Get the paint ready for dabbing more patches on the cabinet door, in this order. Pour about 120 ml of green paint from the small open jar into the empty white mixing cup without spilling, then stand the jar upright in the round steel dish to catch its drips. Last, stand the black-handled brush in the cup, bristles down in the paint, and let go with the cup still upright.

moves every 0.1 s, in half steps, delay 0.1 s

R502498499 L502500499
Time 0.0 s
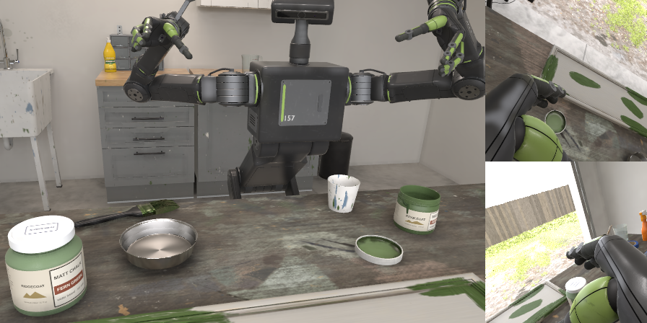C520 R461520487544543421427465441096t515488623i521606624m504606625r487607622l472604602e421560583 L601518474421548463444464574096t515512623i521394624m504394625r487393622l472396602e668540540

Rt500499499i500502499
Rt500492497i500509496m500505498r500503499
Rt499485492i500518490m500514492r500509495l499505497
Rt500480487i500521486m500517489r500516490l499511492
Rt500483487i500517488m500515488r500517488l498518484
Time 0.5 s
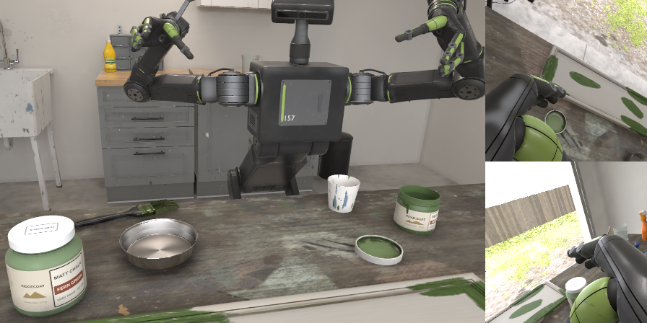C520 R461520486544543421427466441096t515481620i521611622m504611623r487610620l472605602e421560583 L601518474421548463443464574096t515512623i521394624m504394625r487393622l472396602e668540540

Ri500510490m500509492l499514487
Rt500494494i500505494m500508493r500507494
Rt500498497r500506495l499504495
Rt500501500i500500499m500502499r500503497
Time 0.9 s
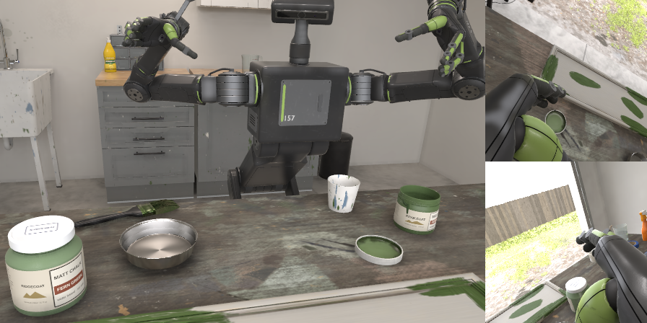C520 R461520486544543421427466441096t515464608i521629609m504627611r487627608l470622587e421560583 L601518474421548463444464574096t515512623i521394624m504394625r487393622l472396602e668540540

R506500493500498500500t500501500
R513500485503494501500t500501501i500499501r500498501l500500499
R527500466503488503500t500502502i500499501m500499500
R541502449503482503500t500505504i500497502m500498500r500498502l501500500
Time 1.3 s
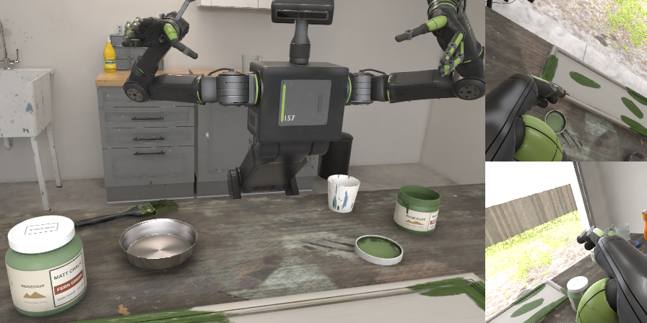C520 R462521485545544422429466439096t515465607i521629608m504629610r487629606l470622587e421559581 L601518474421548463444464574096t515512623i521394624m504394625r487393622l472396602e668540540

R552506435506476504500t500501501i500499501m500499501l500501499
R561508427508472503500t500505503i500497502m500497502
R569514423510472502500t500501500i500500501m500501500
R571518429508474503500t500506504i500497502m500498501
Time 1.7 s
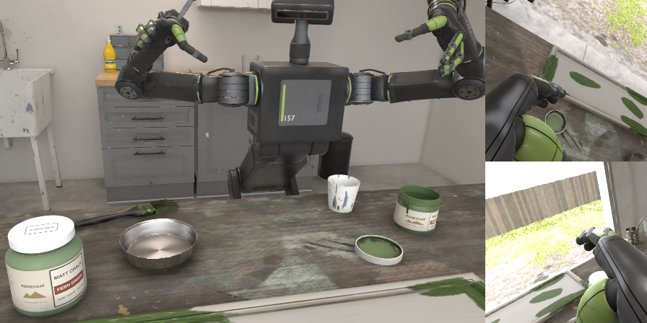C520 R473522472557548433441467426096t515468610i521627609m504628610r487627608l470622587e418554566 L601518474421548463443464574096t515512623i521394624m504394625r487393622l472396602e668540540

R574522434508476503500t500499500i500499500m501500500
R575526438508476503500t500503502i500498501m500498501
R578530443508476503500t500496498i500501500m500500501
R580532449508476503500
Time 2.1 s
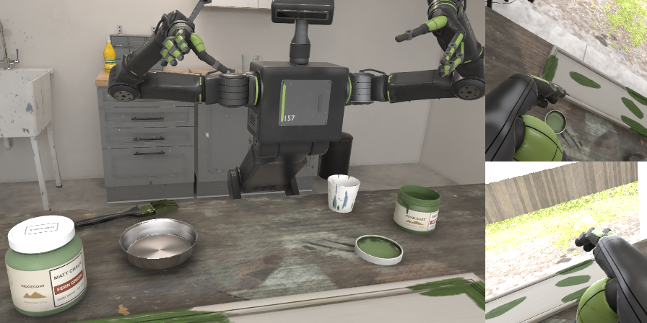C520 R489527458567554449457472414096t515470612i521625611m504627611r487627608l470622587e419552545 L601518473421548463443464574096t515512623i521394624m504394625r487393622l472396602e668540540

R582536453508478503500
R583540456509478500500
R586542462509478500500e534510430
R588544467508480503500e536510429
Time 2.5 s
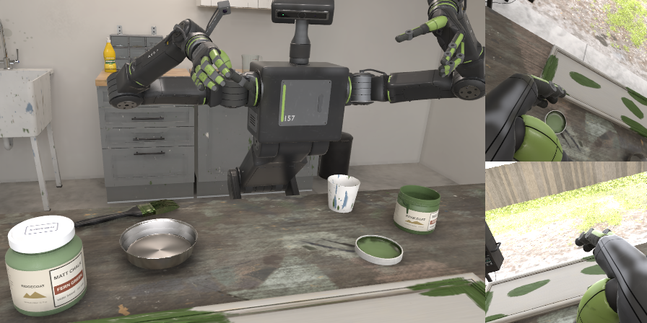C520 R507536447574558465474477406096t515468610i521626611m504627612r487627608l470622587e425555526 L601518473421548463443464574096t515512623i521394624m504394625r487393622l472396602e668540540

R589546473508480503500e540512432
R589548478508480503500
R587546485507480501500
R587548489507480501500
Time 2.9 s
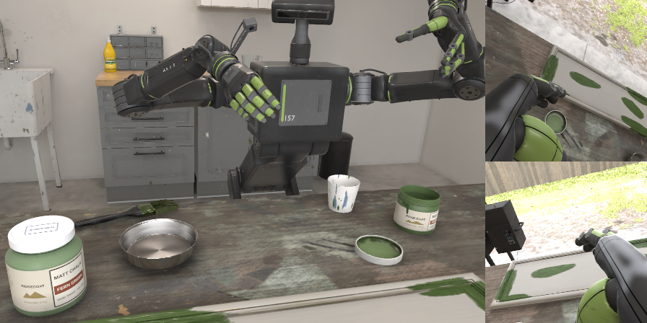C520 R526547441577561481489483402096t515468610i521626611m504627612r487627608l470622587e434557511 L601518473421548463443464574096t515512623i521394624m504394625r487393622l472396602e668540540

R587550494507482501500
R587552498505482502500
R587550503505482502500
R587550509505482502500e551518462
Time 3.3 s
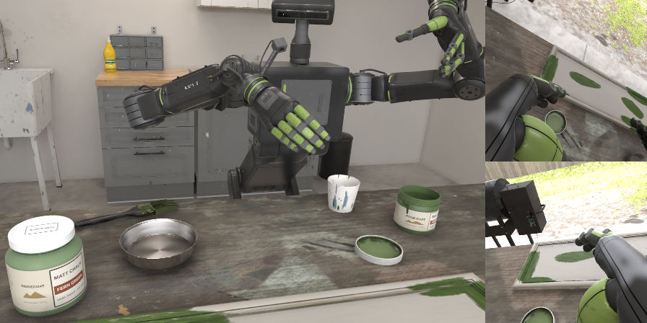C520 R545558440577563496504489401096t515468610i521626611m504627612r487627608l470622587e445562500 L601518473421548463444464574096t515512623i521394624m504394625r487393622l472396602e668540540

R587550514505482502500e554514463
R584550517507484501500
R585550523507484501500
R585548528505482502500
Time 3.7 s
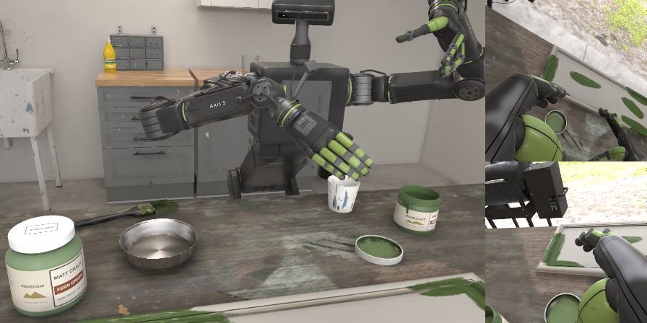C520 R564570442576564510518494402096t515468610i521626611m504627612r487627608l470622587e456566492 L601518473421548463443464574096t515512623i521394624m504394625r487393622l472396602e668541540

R584550530505482502500
R581548534504484500500
R575544536503484501500
R566538536503486501500e552516488
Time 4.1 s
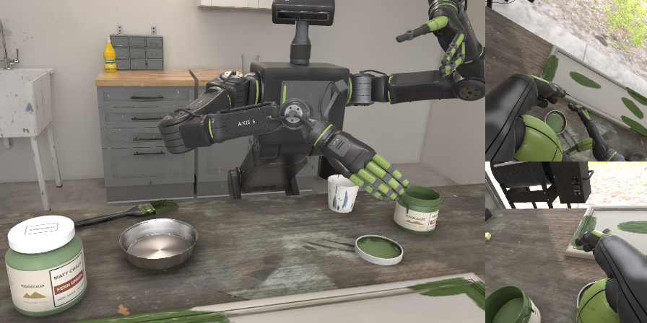C520 R583581449573564522531498405096t515468610i521626611m504627612r487627608l470622587e470572487 L601518473421548463444464574096t515512623i521394624m504394625r487393622l472396602e668540540

R550526528503490501500e540508491
R532518518502494499500
R516510511500496500500
R504502505500498500500
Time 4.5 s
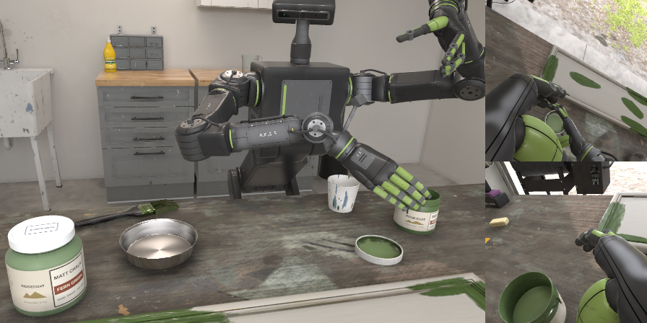C520 R594588455571564530538500408096t515468610i521626611m504627612r487627608l470622587e478575485 L601518473420548463444464574096t515512623i521394624m504394625r487393622l472396602e668540540

hold
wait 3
R496496502
R496494502
hold
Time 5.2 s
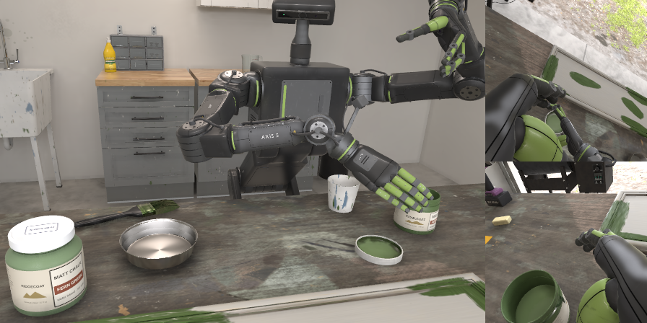C520 R595589455570564530539500408096t515468610i521626611m504627612r487627608l470622587e479575484 L601518473420548463444464574096t515512623i521394624m504394625r487393622l472396602e668540540

hold
R499498503i500499500m500499500r500499501l500499501
R507502506t500501501m500499501
R515510509t500504503i500495504m500495504r500495504l501496504
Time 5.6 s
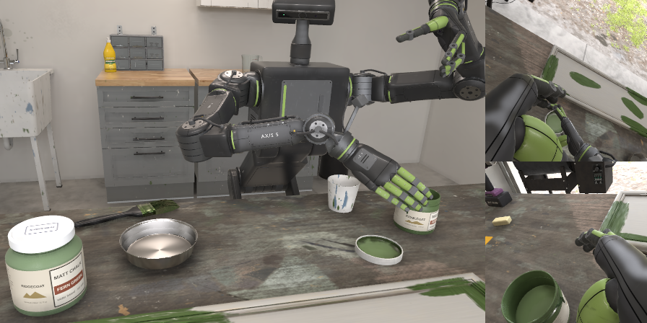C520 R595588455570564530539500408096t515467610i521625611m504626612r487627608l470622588e479575484 L601518473420548463444464574096t515512623i521394624m504394625r487393622l472396602e668540540

R528520514t500503502i500499501m500499500
R539528518t500508504i500496502m500498500r500494504l501496504
R544534520t500504504i500495504m500495504r500495504l501497503
R542536521t500509506i500490508m500490509r500490507l501492507
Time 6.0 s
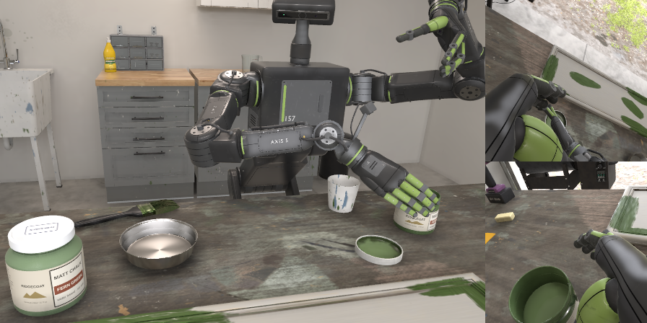C520 R602593458570564530540500408096t515473614i521621613m504624613r487621612l471617592e484578484 L601518473420548463444464574096t515512623i521394624m504394625r487393622l472396602e668540540

R537532519i500491507m500489508r500496503l500495504
R530526517t500506503i500494504m500494504r500495503l500496503
R520516511t500505503i500495503m500494503r500495503l500496503
R510510507t500504502i500498501m500499500l500496503
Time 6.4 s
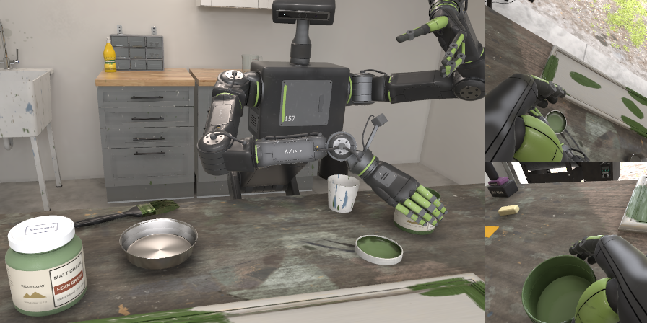C520 R610600462570564530539500408096t515481619i521612621m504613622r488615617l472611597e491583485 L601518473420548463444464574096t515512623i521394624m504394625r487393622l472396602e668540540

Rt500502500i500493503m500496502r500497502
Rt500498499i500498501m500499501
R498496501t500500501
Rt500503502i500496502m500495502r500494502l500495503
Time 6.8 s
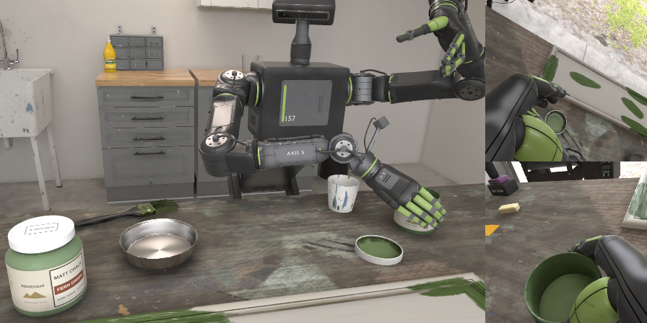C520 R611601462570564530539500408096t515483620i521608623m504610623r488611620l472608600e492584485 L601518473420548463444464574096t515512623i521394624m504394625r487393622l472396602e668540540

Rt500506503
Rt500508503i500495502m500495501
Rt500501501i500501500m500496501r500494500l500499501
Rm500494500
